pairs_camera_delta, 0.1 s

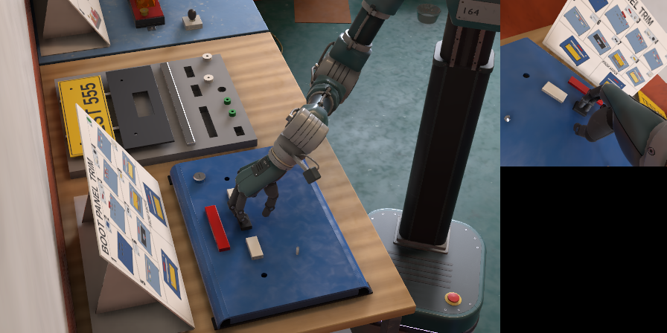R 10 100 1667, -2 74 67, -96 17 -21, 33, tips 15 23 125, 24 71 126, 6 71 126, -10 40 66, -21 39 59. Base. Camera 1271, 1 -73 -68

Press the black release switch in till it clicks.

position x=-1 y=-18 z=-17 rotation rx=+0.3 ry=+0.3 rz=-0.3 grip=+1 thumb thumb_x=+0 thumb_y=-1 thumb_z=+0 index index_x=+0 index_y=+0 index_z=+0 middle middle_x=+0 middle_y=+1 middle_z=+0 ring ring_x=+0 ring_y=+0 ring_z=+0 little little_x=+0 little_y=+0 little_z=-1 | base forward=+0 left=+0 turn_left=+0.0
